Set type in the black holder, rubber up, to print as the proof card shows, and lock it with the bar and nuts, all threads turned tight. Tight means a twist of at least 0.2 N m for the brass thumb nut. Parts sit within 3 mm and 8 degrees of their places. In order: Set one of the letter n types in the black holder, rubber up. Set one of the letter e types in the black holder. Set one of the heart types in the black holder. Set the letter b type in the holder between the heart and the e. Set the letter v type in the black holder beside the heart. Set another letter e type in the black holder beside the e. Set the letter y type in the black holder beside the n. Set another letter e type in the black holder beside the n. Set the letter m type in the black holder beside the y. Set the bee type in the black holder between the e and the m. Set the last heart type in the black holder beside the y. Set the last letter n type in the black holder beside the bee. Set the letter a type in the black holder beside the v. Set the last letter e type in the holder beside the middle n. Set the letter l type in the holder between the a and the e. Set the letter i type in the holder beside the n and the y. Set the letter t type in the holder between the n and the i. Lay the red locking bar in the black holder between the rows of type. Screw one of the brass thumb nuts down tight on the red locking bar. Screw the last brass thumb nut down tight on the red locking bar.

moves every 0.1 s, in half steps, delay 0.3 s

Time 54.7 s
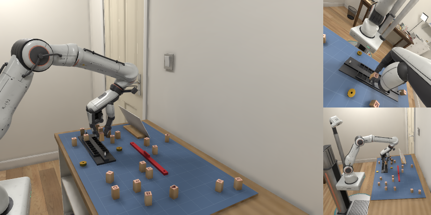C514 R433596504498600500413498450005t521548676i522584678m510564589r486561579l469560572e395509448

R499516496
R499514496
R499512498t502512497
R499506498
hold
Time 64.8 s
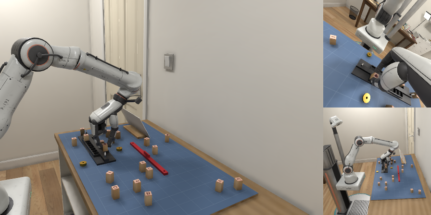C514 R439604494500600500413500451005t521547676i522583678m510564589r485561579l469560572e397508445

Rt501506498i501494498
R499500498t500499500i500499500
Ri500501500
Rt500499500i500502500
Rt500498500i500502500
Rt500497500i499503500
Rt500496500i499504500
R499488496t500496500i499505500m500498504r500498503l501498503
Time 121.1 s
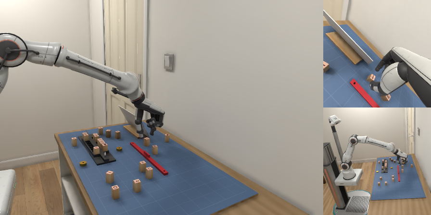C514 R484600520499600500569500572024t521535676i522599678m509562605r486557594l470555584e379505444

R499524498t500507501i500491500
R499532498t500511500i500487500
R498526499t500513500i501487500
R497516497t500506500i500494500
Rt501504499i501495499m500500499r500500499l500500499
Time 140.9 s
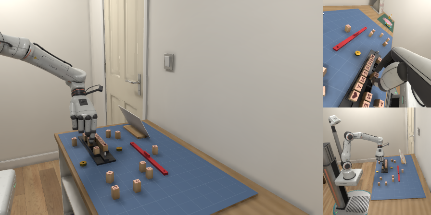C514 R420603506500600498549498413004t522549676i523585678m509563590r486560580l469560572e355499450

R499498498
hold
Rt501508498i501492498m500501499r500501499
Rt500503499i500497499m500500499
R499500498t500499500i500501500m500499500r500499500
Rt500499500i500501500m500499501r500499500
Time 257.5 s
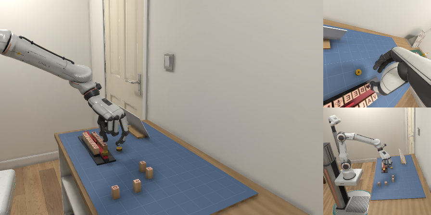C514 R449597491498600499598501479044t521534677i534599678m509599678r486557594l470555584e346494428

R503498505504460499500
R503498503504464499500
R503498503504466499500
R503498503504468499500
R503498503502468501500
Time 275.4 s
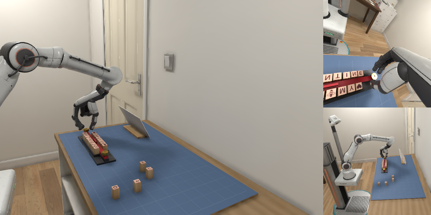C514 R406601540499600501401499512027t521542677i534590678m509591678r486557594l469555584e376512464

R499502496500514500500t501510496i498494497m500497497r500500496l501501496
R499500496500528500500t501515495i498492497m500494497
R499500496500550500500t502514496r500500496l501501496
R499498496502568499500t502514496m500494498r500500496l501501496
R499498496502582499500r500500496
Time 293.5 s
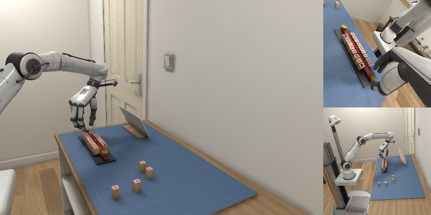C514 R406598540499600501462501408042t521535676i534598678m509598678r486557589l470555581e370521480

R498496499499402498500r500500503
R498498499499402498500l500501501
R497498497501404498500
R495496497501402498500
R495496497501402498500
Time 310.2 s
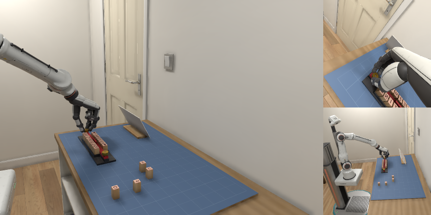C514 R405603540499600501563500577015t521549675i534584678m508586677r486560580l469560573e344494429

R499502498498552501500
R499500498500564500500
R499500498499576498500
R500502500498584499500
R502502499498588501500
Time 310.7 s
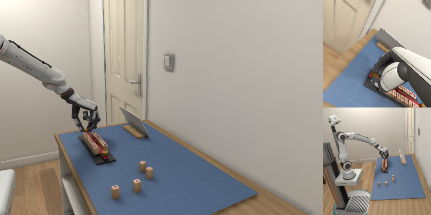C514 R405603540499600501588501548015t522549675i534584678m508586677r486560580l469560572e344494432

R501504498498590501500t503531487r499501499
R499510496497592503500
R499508496497594503500t505526489m499483492r500501500
R497508497497598503500
R497508497497600503500t506528488i498488495m499482492
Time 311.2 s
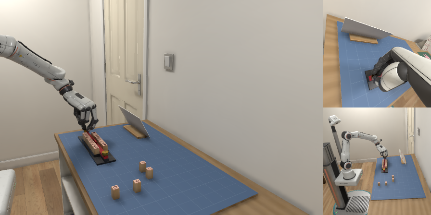C514 R406602540501600502596500472003t520556673i533577675m508584677r486560580l469560572e348498451

R498510499499600504500
R498510499499600504500t505527488m500483492
R498510499499600504500t505525490i497489496
R498510499501600504500t505523491i497490497m500484493
R498510499503600503500t506522491i497492497m499485493
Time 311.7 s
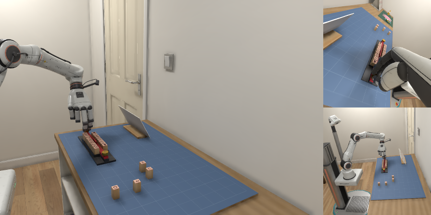C514 R406602540502600501535500406002t520556673i533576675m508583677r486561580l469560572e357511474

R498510499503594505500t507520492i498493497m499485494
R496510501503586505500t509517493i499496497m499486494
R494510502503578505500t510516495i499497498m500487495
R495510503503570503500t511514496
R495510503503554503500t512516495i499497499m499485494
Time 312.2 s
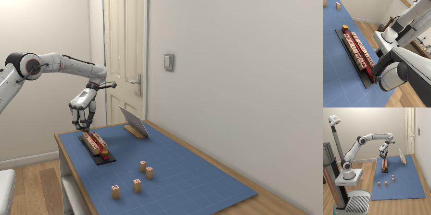C514 R407602539502600499447501415000t513557673i532573675m508584677r486561580l469560572e371522481

R495510503503538503500
R495510505503520503500
R495510505503508503500
hold
R495510505502502501500
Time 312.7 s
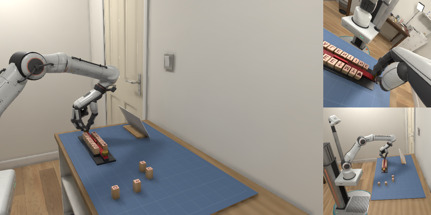C514 R406602539501600499410500457000t510559672i533571674m509586677r486561580l469560572e377520475

hold
Rt513514495m499485494
Rt510511497i499499500m500489496
R495504505t503504499m500496499
R495498505t500499500i500501500m500501500
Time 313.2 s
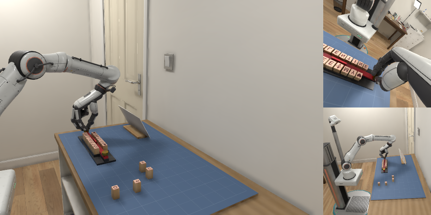C514 R406602539500600499409500459000t510558672i533571674m509586677r486561580l469560572e377519474

R495496505i500502500
R495494505t500497500i500503500m500501500
R495484505t500496500i500503500m500502500
R495476503t502492501i501509501m500505500r500499502l500499502
R494480502t506485503i502519502m500511500r500498506l500500504
Rt508483504i501521503m500510500r500498505l500498505
Rt508486503m500506500r500498509l501497508
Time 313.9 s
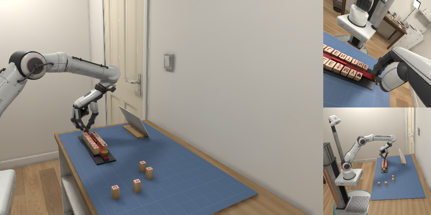C514 R406601539500600499408500460004t510556672i533575675m509588678r486561580l469560572e377519474

Rt505492502m500501500
Rt503496501i499502501r500499507l501500504
R500496500500494500500r500500503l501500502
R500496500500482500500i500501500r500500503l501500502
R498498501502468499500t501500500
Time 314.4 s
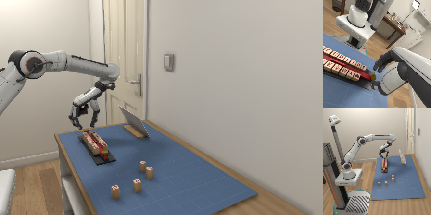C514 R406598540500600500408500460040t519537676i534596677m509599678r486558590l469556581e376519474

R498500501500452500500l500499501
R498500501500440500500l500499501
R498500501500432500500
R498498499498430499500
R498500499498434499500
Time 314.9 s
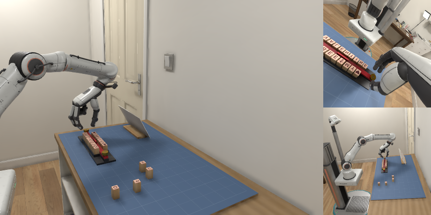C514 R406598540500600501421500439042t521535677i534598678m509599678r486557594l470556584e375521477

R498500499498446499500
R499498496499462498500
R497498497499480498500
R499498498499494498500
R499500498
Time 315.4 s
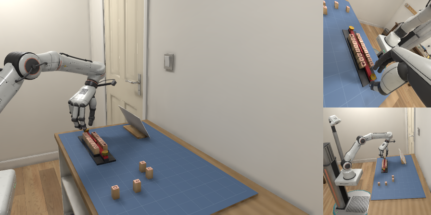C514 R406598541499600501469500405042t521535677i534598678m509599678r486557594l469555585e368521481

R499500496500500500500
hold
Ri500501500
R498506499t500506500i500495500m500494500
R498518499t500512500i500489500m500489500
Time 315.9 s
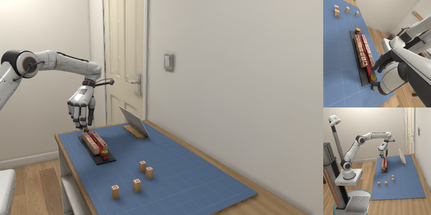C514 R406598541500600500478500402042t521535677i534598678m509599678r486557594l469555585e366519480

R499522498m500488500
R499516498t500511500i500489500m500488500
R499506498t500502499i499499500m500498499r500500499
Rt501515495i498494498m499493497r500500497l501501497
R499500498500506500500t503529488i497488495m499487493r500500496l501501496
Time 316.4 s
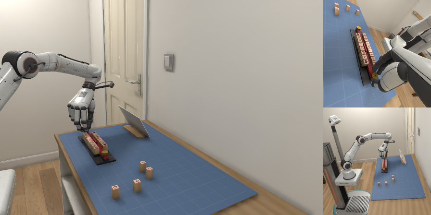C514 R406602541500600500478500402021t521545677i534588678m509588678r486557594l469555585e367520481

R499500498500516500500t503532488i498485495m499485493r500500496
R499500496500532500500t503525491i498488496m499488495r500500496l501501496
R499500496500548500500t504528489i498486495m499486493r500500496
R499502496501560502500t506532487i497486494m499483492r500500496l501501497
R499502496501566502500t508534486i497485494m499482491r500501496l500501497
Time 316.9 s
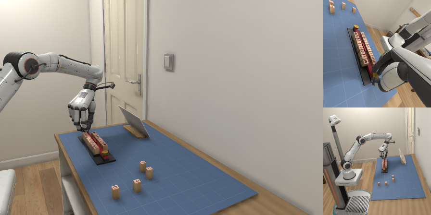C514 R406603541500600500470500405015t520549675i534585677m509586677r486557590l470556581e368521481

R499502496501566502500r499501496l500501497
R497504497501560502500t513532487i497487496r499501496l500501497
R499508496502548501500t509524490i498489497m500484493r499501496l500501497
R498508499502536501500t511525490
R498508501502522501500t512526489i498491496m500483493r500502498l500501498
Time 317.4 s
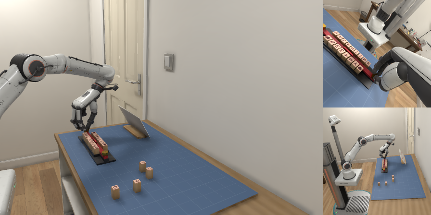C514 R406602540500600499424500435003t515558672i533579675m508585676r486558584l470558576e374522480

Rt512526489
hold
R498510501500502500500t512525489r499502499
hold
Rt512523491m499483493
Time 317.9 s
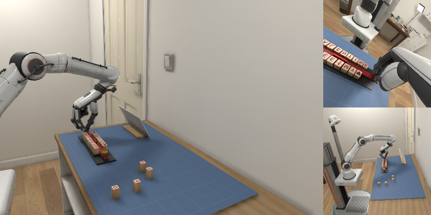C514 R406602540500600500412500453001t513559672i533577675m509585677r486560580l469560572e376520476

R498506501t511519493i498495498m499487494r500500501l501499501
R498500501t510500500i500506501m499498498r500500504l501498505
R500498500t508481504i501517503m500510501r500499508l501497509
R500496500t507476504i501519503m500514501r500498507l501497510
R501490498t505473504i500519503m501514502r500498505
R501480496i500508501m500506501r500500503l501499504
R499478496t501496500i500502500r500500503
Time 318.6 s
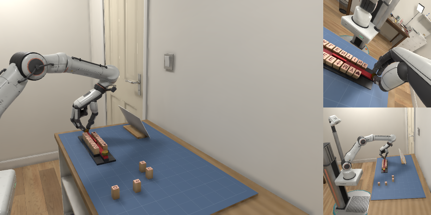C514 R406601541500600500411500454013t519554673i534587677m509589677r485560586l469557579e376520476

Rt499502500r500500503
R499496498
R499498498t499502500r500499502
hold
R499488498t500501500
R499470498t500499500i500501500m500501500r500499501
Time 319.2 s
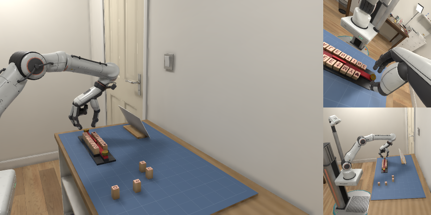C514 R406598540500600500411500454044t521534676i534598678m509599678r486559592l470555584e376520475

R495444491t500494500i500507500m500507500
R489424480t500488500i500512500m500512500
R475418459t500488500i500512500m500512500
R458428435
R448442421
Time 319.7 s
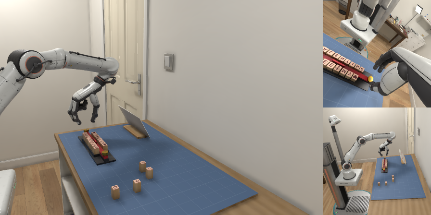C514 R405590539500600500411500454050t521531676i534602678m509602678r486557594l470555584e375519474

R447456417
R457472431
R471480454
R483488476
hold
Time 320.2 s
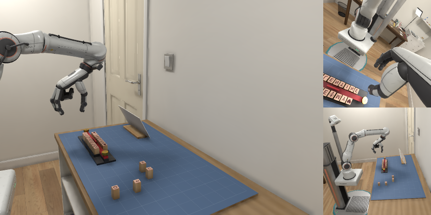C514 R394573522501600501411501454070t521521676i534612678m509612678r486557594l470555584e364504457

hold
hold
hold
hold
hold
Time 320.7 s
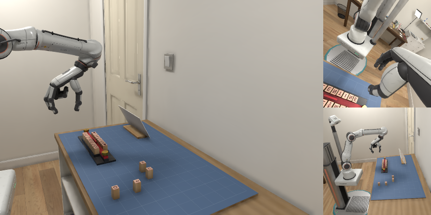C514 R391571517500600500411500454070t521521676i534612678m509612678r486557594l470555584e360501452

hold
hold
hold
hold
hold
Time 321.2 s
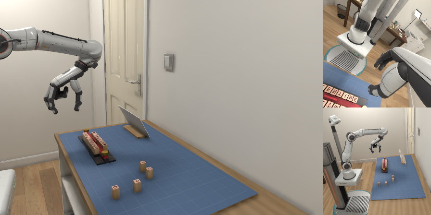C514 R391572517500600500411500454070t521521676i534612678m509612678r486557594l470555584e360501452

hold
hold
hold
hold
hold
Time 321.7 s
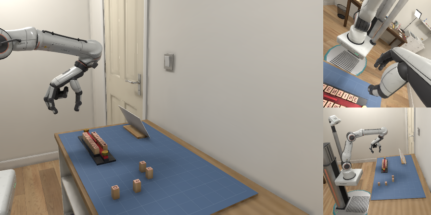C514 R391572517500600500411500454070t521521676i534612678m509612678r486557594l470555584e360501452

done
